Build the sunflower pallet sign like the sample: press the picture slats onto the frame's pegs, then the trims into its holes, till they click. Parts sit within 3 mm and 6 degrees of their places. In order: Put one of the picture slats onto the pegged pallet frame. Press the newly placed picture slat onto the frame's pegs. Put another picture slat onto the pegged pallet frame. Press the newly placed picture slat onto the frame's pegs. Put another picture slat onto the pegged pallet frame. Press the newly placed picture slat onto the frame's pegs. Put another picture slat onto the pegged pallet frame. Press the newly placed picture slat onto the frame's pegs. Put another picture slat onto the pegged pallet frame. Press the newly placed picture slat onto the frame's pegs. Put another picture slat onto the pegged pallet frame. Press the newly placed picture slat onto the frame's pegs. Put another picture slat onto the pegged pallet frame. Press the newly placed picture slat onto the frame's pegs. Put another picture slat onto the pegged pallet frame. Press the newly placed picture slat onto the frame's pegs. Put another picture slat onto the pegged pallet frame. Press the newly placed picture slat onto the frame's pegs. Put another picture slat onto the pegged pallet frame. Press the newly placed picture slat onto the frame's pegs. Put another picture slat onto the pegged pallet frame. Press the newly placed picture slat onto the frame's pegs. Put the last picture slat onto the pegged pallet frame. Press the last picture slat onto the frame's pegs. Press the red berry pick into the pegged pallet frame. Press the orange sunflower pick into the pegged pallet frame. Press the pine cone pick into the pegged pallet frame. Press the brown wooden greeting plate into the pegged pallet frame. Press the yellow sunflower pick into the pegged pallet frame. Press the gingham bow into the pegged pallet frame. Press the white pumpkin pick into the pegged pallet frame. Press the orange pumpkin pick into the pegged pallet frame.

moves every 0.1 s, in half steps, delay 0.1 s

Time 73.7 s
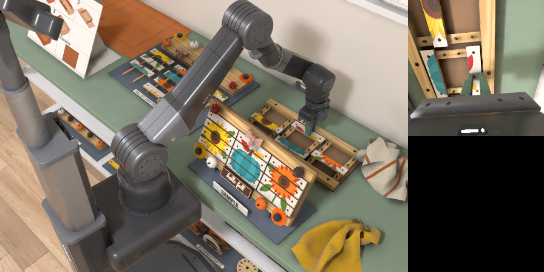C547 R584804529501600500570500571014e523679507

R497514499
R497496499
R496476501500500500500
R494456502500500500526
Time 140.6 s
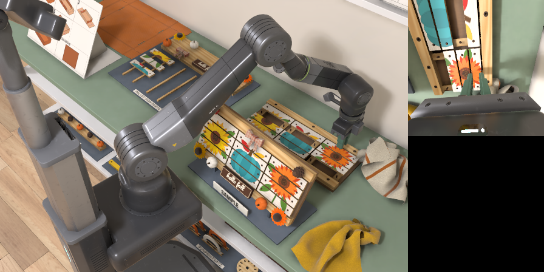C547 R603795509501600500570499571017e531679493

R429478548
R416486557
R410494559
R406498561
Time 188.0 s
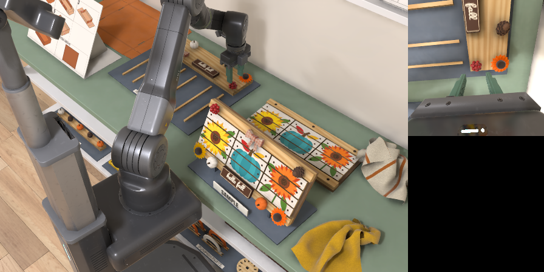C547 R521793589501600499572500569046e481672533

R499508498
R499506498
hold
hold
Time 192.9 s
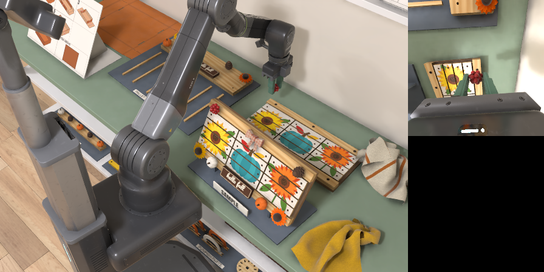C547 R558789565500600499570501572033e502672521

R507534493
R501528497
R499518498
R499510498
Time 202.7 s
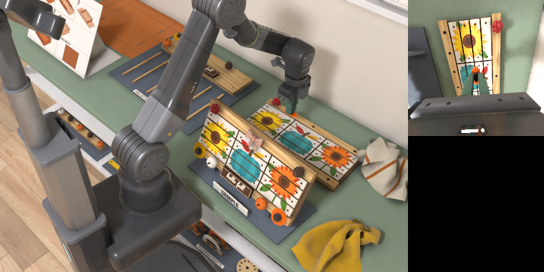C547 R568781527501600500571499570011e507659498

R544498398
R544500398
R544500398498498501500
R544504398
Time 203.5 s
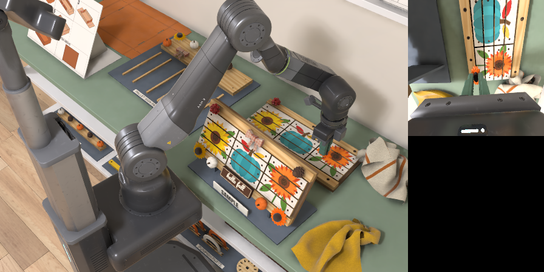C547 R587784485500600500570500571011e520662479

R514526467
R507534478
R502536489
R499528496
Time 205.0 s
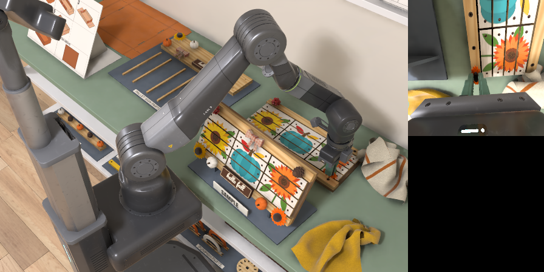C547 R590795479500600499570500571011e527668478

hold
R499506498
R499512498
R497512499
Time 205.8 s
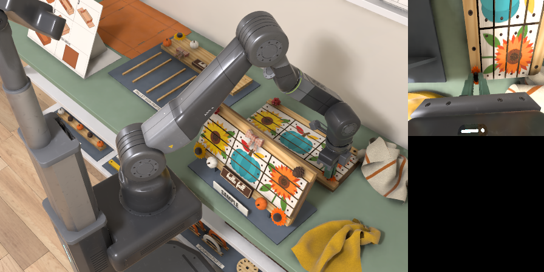C547 R590799478500600499570500571011e529670478

hold
R497498499
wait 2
R497504499
R497510499
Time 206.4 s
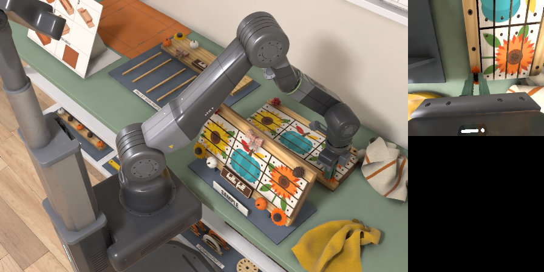C547 R590799478500600499570500571011e529670478

R498514501
R498516501
R498520501
R497522499
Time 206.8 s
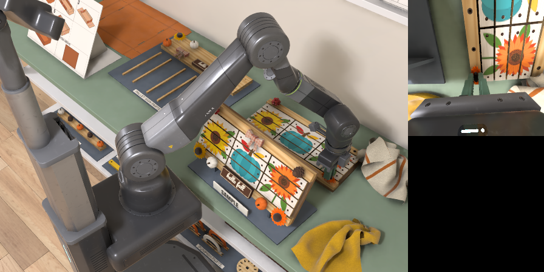C547 R590800479501600499570500571011e530671479

R497516499
R497506499
R497500499
R497494499
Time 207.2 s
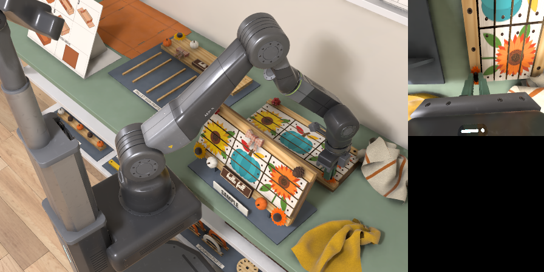C547 R590800479501600499570500571011e530671479

hold
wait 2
R497496499
R497498499500500500523
hold
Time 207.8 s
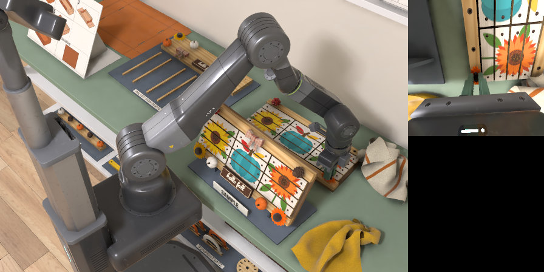C547 R590800479501600500570500571011e530671479

hold
hold
R498496501
R497478502
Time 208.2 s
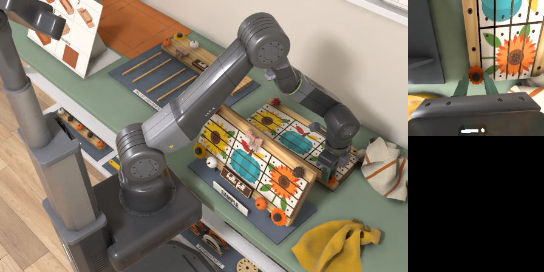C547 R590800478500600500570500571034e530670478

R495458506
R488454515
R483460528500500500510
R474468551
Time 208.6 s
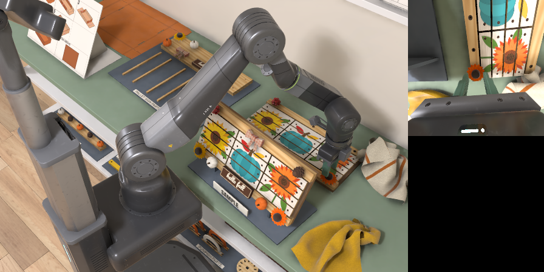C547 R589792481500600500570500571034e524665479

R462476572
R453486587
R450492594
R450496597
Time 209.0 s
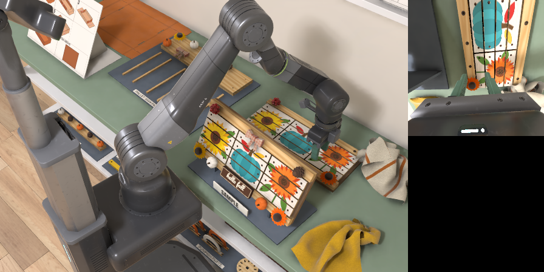C547 R581788497501600499570500571044e517662488

R449498595
R449498595502502499500
R451496596
R451496596
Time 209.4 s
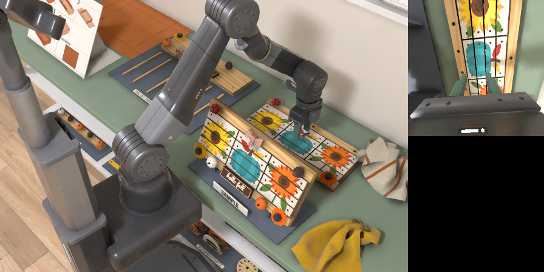C547 R570788518501600499571500571044e509661498

R449498595
R449498595
R451498596
R451498596
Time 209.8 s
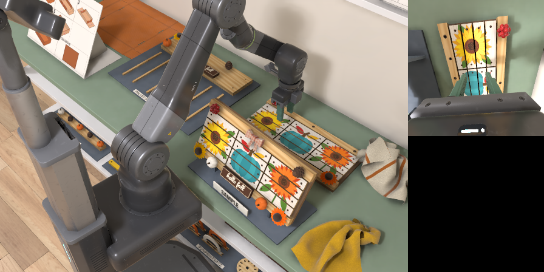C547 R559787539501600499571500570044e502662509

R450498594
R450496594501502502500
R450496594
R451498596
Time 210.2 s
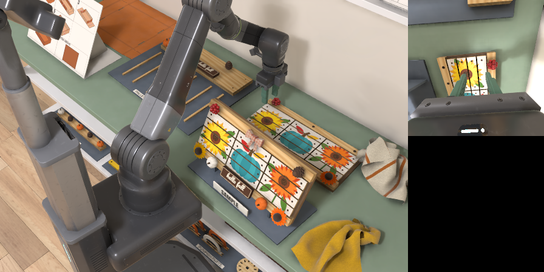C547 R548787560501600499572500570044e495665518

R450498594
R450498594
R450496594
R451496596
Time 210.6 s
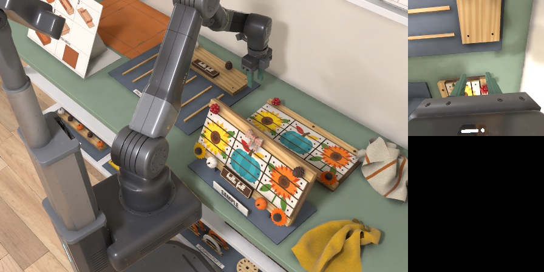C547 R537787581500600499572500570044e489670528

R450498594
R450500594502502499500
R452500593
R457504582
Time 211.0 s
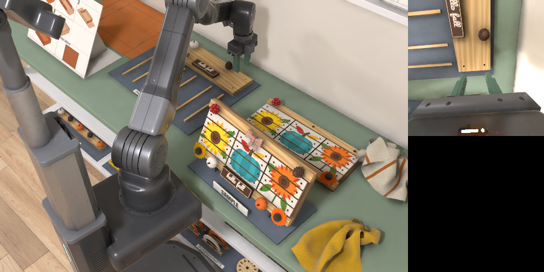C547 R525787605501600499572500569044e482679539

R464510568
R474516551
R481518537
R489516520
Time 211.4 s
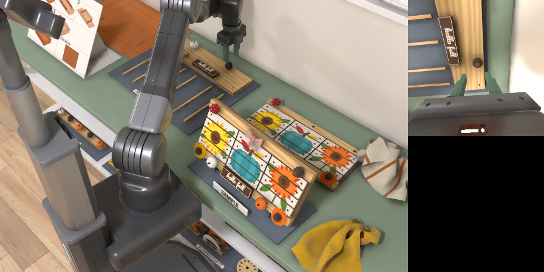C547 R519790616501600499572500569044e479687546

R493512507
R497506502
R499504498
R501502497
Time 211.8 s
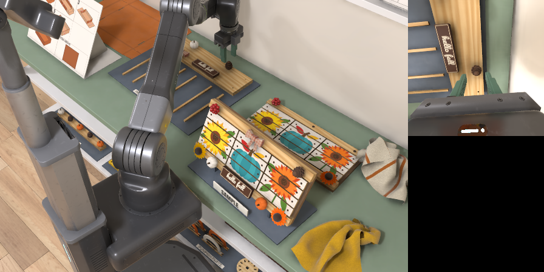C547 R518792619501600500572500569044e479689547

hold
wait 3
R499498496
R501498494
hold
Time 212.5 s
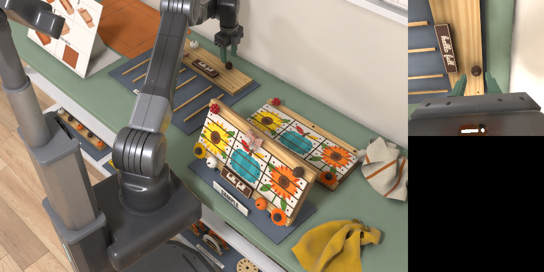C547 R518793618501600500572500569044e479689547

hold
hold
R501514497
R502532499
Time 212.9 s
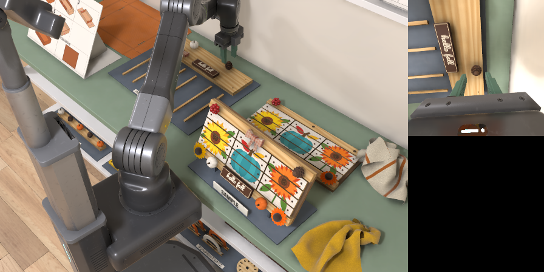C547 R518795618501600500572500569044e479690547

R502540499
R502534499
R499526496
R499514496
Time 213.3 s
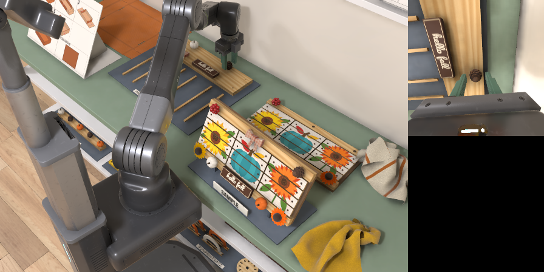C547 R519802618501600500572500569044e480694549

R499504498
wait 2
R501498497500500500460
R501498497500500500460
R501498497500500500460
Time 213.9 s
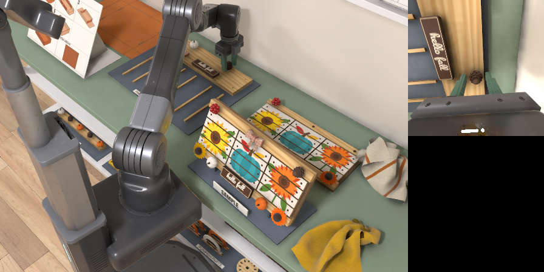C547 R519803618501600500572500569044e480695549

hold
R499498498500500500460
R499498498500500500490
R499496498500500500490
R501484497500500500490
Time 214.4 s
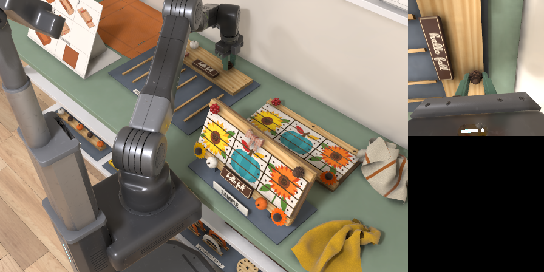C547 R519803618501600499572500569029e480695549

R501470497
R499458496
R498450497
R499448498
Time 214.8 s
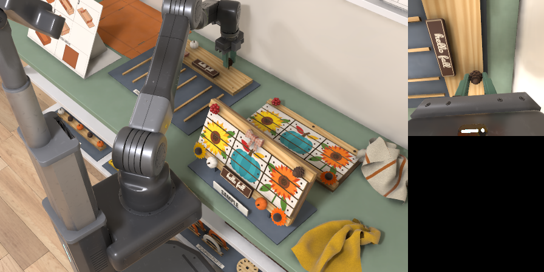C547 R518795618501600499572500569029e479691547

R499454498
R501472497
hold
hold
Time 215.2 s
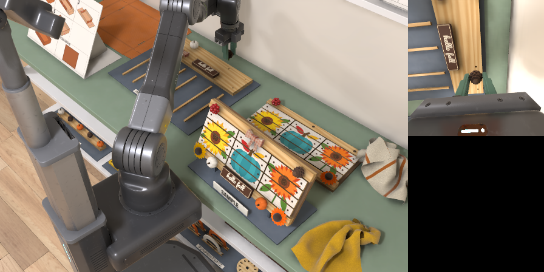C547 R518789618501600499572500569029e479688546

hold
R512484485
R525470469
R543468446
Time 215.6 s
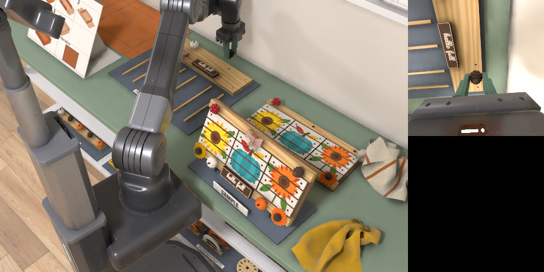C547 R521786615501600499572500569029e480685544

R558476429
R568486418
R572494415
R574498413500498500500
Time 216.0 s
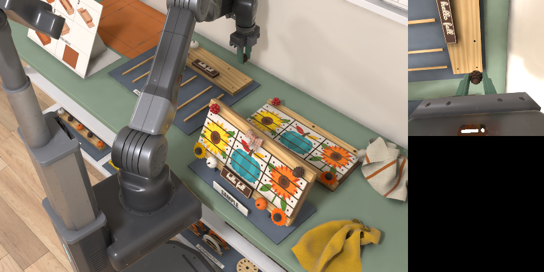C547 R535783599501600500572500569029e488677535

R574498413
R573496412
R571498413
R573498415
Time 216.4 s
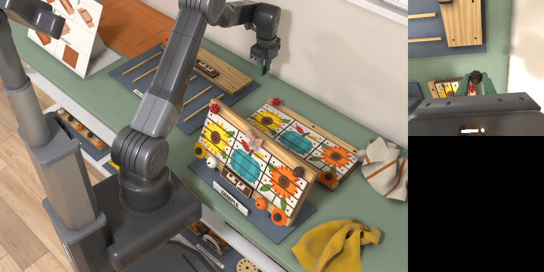C547 R552783581500600500572500570029e497673526

R574498413
R573498412
R573498412
R573498415
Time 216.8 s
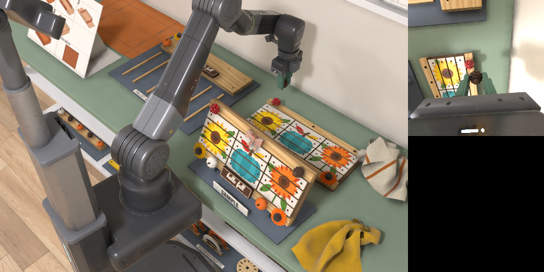C547 R568783562500600500572500570029e506671517

R573498415500498500500
R573500415
R573500415
R573498415499500498500
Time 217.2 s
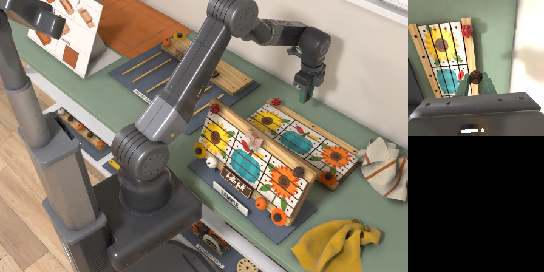C547 R585783544500600500571500570029e516673509

R573498415
R573498415
R573500415
R573502415500498500500
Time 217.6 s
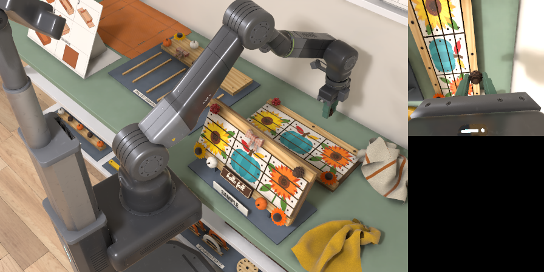C547 R601783526501600500571500571029e525676500

R569506417
R558512429
R543518446499500498500
R532522461
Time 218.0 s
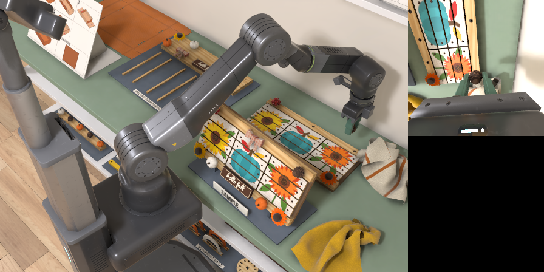C547 R614786510500600500570500571029e534683493

R523526473
R514534481
R506534491
R501528497
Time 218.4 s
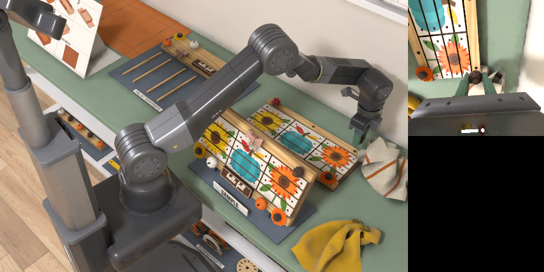C547 R618793506500600500570500571029e538688492

R500520500
R498512501
R497506499
hold
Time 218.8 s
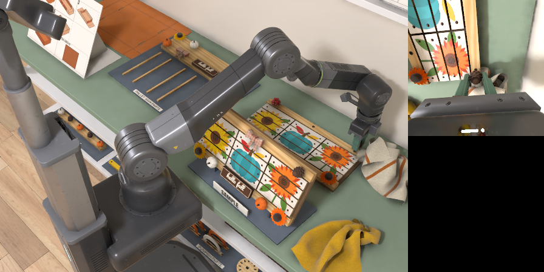C547 R618797506501600500570500571029e539690492

hold
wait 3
R495498503
hold
R497498502
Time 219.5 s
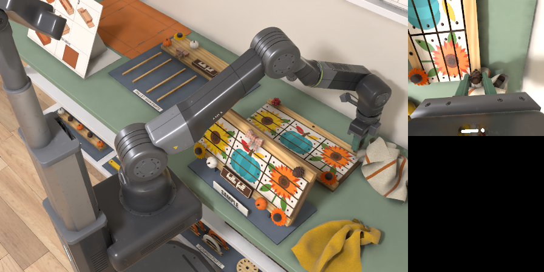C547 R618797506501600500570500571029e539690492

hold
hold
R497504499498500501500
R497512499
R498514501
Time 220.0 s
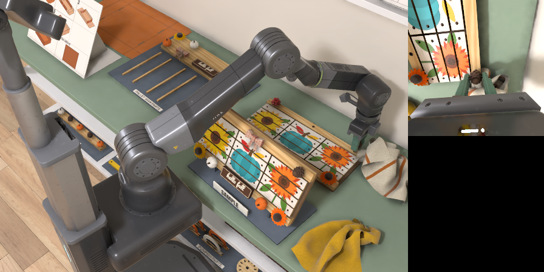C547 R618798506500600499570501571029e540691493

R498510501
R497508499
R497508499
hold
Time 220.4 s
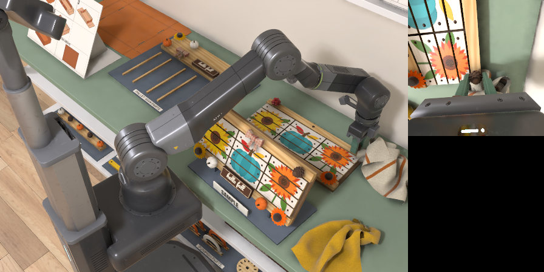C547 R618800507500600499570501571029e540692493

hold
hold
R497504499
R497510499
R497514499
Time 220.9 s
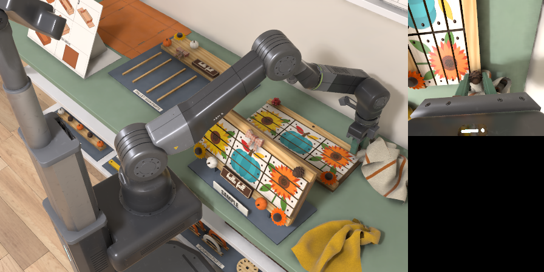C547 R618801506500600499570501571029e541693493

R497518499
R497522499
R497524499
R499518498
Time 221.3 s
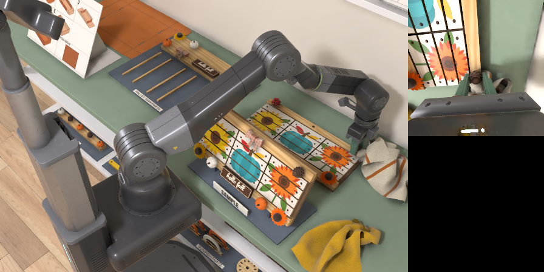C547 R618802507501600499570500571030e541694493

R497506499
R497498499
R497494499
R497492499
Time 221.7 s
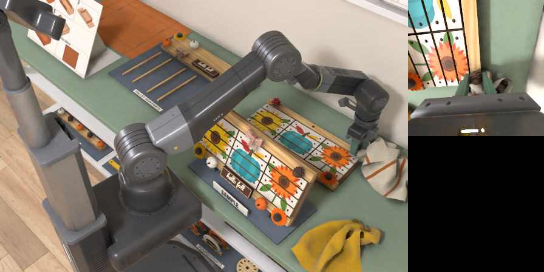C547 R618802507500600499570501571029e541693493

hold
hold
R499496498
R499498498500500500511
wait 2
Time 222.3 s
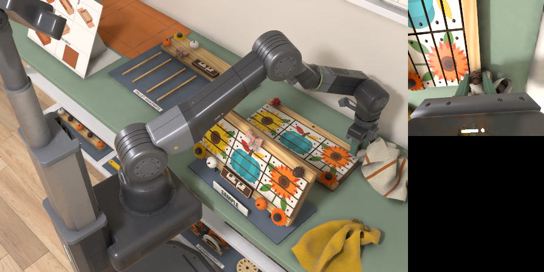C547 R618802506500600499570500571029e541693493

hold
R496496501
R497476502
R495452503
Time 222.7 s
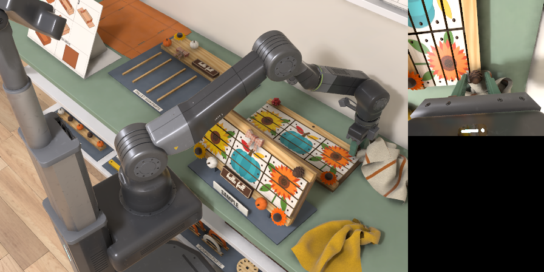C547 R618801506500600499570501571040e540692493

R488448508
R480454516500500500506
R464464532
R448472548
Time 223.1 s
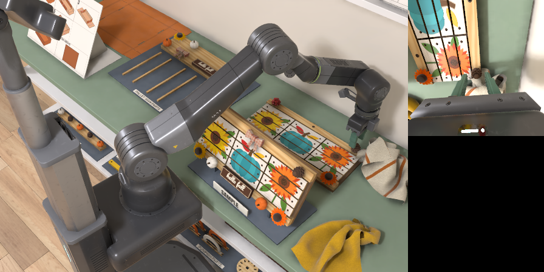C547 R615791509500600499570500571040e535684494

R431484562
R420492571
R417496573
R417496573
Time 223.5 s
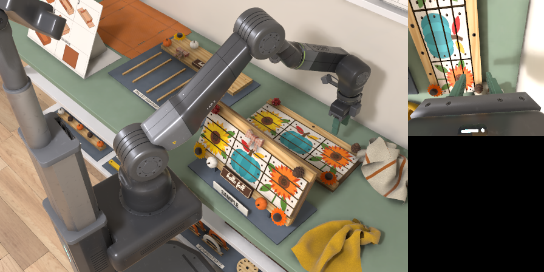C547 R600788523501600499570501571046e525676501

R417498573
R418498575500502500500
R418498575
R417500573
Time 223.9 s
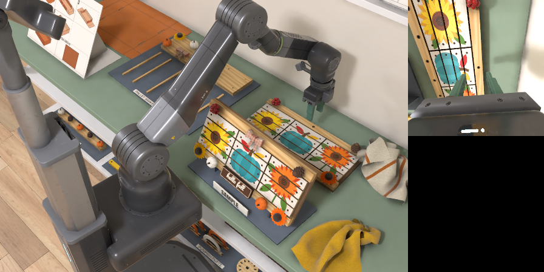C547 R582788539501600498571500571046e515672509

R419500572
R419498572
R417498573
R417498573
